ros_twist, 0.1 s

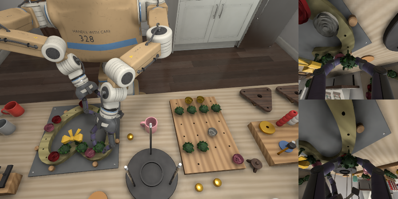R 432 -4 80, 43 37 -83, -64 77 0, 31, tips 0 -22 145, 0 25 146. L 595 5 81, 43 -36 -83, 64 77 0, 30, tips 0 24 145, 0 -23 146. Base. Camera 834 178 655, -62 5 -79, 10 100 -1

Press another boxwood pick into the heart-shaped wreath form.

right_twist: {linear: {x: 0.002, y: -0.008, z: -0.044}, angular: {x: 0.00, y: 0.00, z: 0.00}}
right_gripper: {position: 0.016}
right_thumb: {thumb_x: 0.000, thumb_y: 0.000, thumb_z: 0.000}
right_index: {index_x: 0.000, index_y: 0.000, index_z: 0.000}
left_twist: {linear: {x: -0.001, y: -0.001, z: -0.048}, angular: {x: 0.00, y: 0.00, z: 0.00}}
left_gripper: {position: 0.016}
left_thumb: {thumb_x: 0.000, thumb_y: 0.000, thumb_z: 0.000}
left_index: {index_x: 0.000, index_y: 0.000, index_z: 0.000}
cmd_vel: {linear: {x: 0.000, y: 0.000}, angular: {z: 0.00}}
